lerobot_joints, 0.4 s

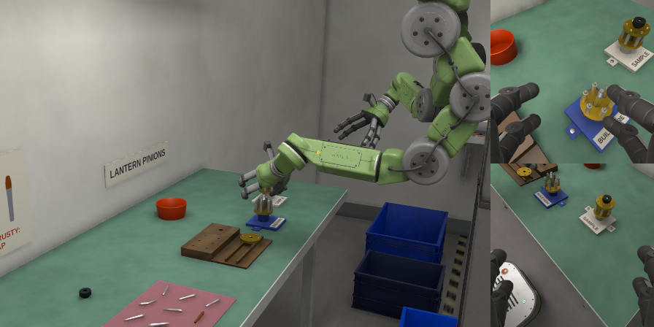R joints 66 -60 89 70 107 -147 45, 320 -317 1017, 52 52 -68, 76 -64 8, 126, tips 18 -74 147, 18 74 147, -18 74 147, -18 -74 147. L joints -2 -39 55 76 55 -65 55, 511 55 928, 58 -52 -62, -68 -73 -2, 67, tips 18 42 147, 18 -41 147, -18 -42 147, -18 42 147. Torso joints 800. Base. Camera 4 1413 1407, 36 -89 -27, -92 -38 2
{"right_j1.pos": 66.3, "right_j2.pos": -60.4, "right_j3.pos": 89.4, "right_j4.pos": 70.4, "right_j5.pos": 107.1, "right_j6.pos": -147.2, "right_j7.pos": 45.1, "right_grip.pos": 100, "right_thumb_x.pos": 18.4, "right_thumb_y.pos": -73.8, "right_thumb_z.pos": 146.7, "right_index_x.pos": 18.4, "right_index_y.pos": 73.6, "right_index_z.pos": 146.7, "right_middle_x.pos": -18.4, "right_middle_y.pos": 73.6, "right_middle_z.pos": 146.7, "right_ring_x.pos": -18.4, "right_ring_y.pos": -73.6, "right_ring_z.pos": 146.7, "left_j1.pos": -2.1, "left_j2.pos": -38.7, "left_j3.pos": 55.5, "left_j4.pos": 76.2, "left_j5.pos": 55.4, "left_j6.pos": -64.9, "left_j7.pos": 54.9, "left_grip.pos": 53, "left_thumb_x.pos": 18.4, "left_thumb_y.pos": 41.8, "left_thumb_z.pos": 146.8, "left_index_x.pos": 18.4, "left_index_y.pos": -41.2, "left_index_z.pos": 146.6, "left_middle_x.pos": -18.4, "left_middle_y.pos": -41.6, "left_middle_z.pos": 146.8, "left_ring_x.pos": -18.4, "left_ring_y.pos": 41.5, "left_ring_z.pos": 146.7, "t1.pos": 800.1, "forward.pos": 0.0, "left.pos": 0.0, "turn_left.pos": 0.0}

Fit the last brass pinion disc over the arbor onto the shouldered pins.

{"right_j1.pos": 66.2, "right_j2.pos": -60.3, "right_j3.pos": 89.4, "right_j4.pos": 70.4, "right_j5.pos": 107.1, "right_j6.pos": -147.1, "right_j7.pos": 45.1, "right_grip.pos": 100, "right_thumb_x.pos": 18.4, "right_thumb_y.pos": -73.8, "right_thumb_z.pos": 146.7, "right_index_x.pos": 18.4, "right_index_y.pos": 73.6, "right_index_z.pos": 146.7, "right_middle_x.pos": -18.4, "right_middle_y.pos": 73.6, "right_middle_z.pos": 146.7, "right_ring_x.pos": -18.4, "right_ring_y.pos": -73.6, "right_ring_z.pos": 146.7, "left_j1.pos": 9.4, "left_j2.pos": -31.5, "left_j3.pos": 58.2, "left_j4.pos": 68.1, "left_j5.pos": 66.3, "left_j6.pos": -89.4, "left_j7.pos": 48.9, "left_grip.pos": 54, "left_thumb_x.pos": 18.4, "left_thumb_y.pos": 41.8, "left_thumb_z.pos": 146.8, "left_index_x.pos": 18.4, "left_index_y.pos": -41.6, "left_index_z.pos": 146.5, "left_middle_x.pos": -18.4, "left_middle_y.pos": -42.6, "left_middle_z.pos": 146.7, "left_ring_x.pos": -18.4, "left_ring_y.pos": 42.5, "left_ring_z.pos": 146.6, "t1.pos": 800.1, "forward.pos": 0.0, "left.pos": 0.0, "turn_left.pos": 0.0}
